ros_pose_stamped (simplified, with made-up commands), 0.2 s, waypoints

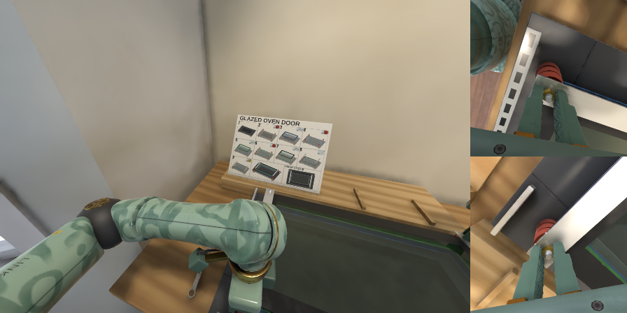R 463 -651 130, 0 0 -100, -60 80 0, 13. L 337 -23 129, 1 1 -100, 98 -19 1, 14. Base. Head 0 30. Camera 197 0 535, 87 0 -50, 0 -100 0
right_pose: {position: {x: 0.4629, y: -0.6513, z: 0.1299}, orientation: {x: -0.314, y: 0.949, z: 0.000, w: 0.001}}
right_gripper: {position: 0.0126}
left_pose: {position: {x: 0.3375, y: -0.0227, z: 0.1289}, orientation: {x: 0.770, y: 0.638, z: 0.004, w: 0.000}}
left_gripper: {position: 0.0139}
base: {forward: 0.0000, left: 0.0000, turn_left: 0.000}
head: {pan: 0.002, tilt: 0.523}

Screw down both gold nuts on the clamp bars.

right_pose: {position: {x: 0.4635, y: -0.6507, z: 0.1303}, orientation: {x: -0.265, y: 0.964, z: 0.000, w: 0.001}}
right_gripper: {position: 0.0172}
left_pose: {position: {x: 0.3368, y: -0.0229, z: 0.1278}, orientation: {x: 0.802, y: 0.598, z: 0.005, w: 0.000}}
left_gripper: {position: 0.0180}
base: {forward: 0.0000, left: 0.0001, turn_left: 0.000}
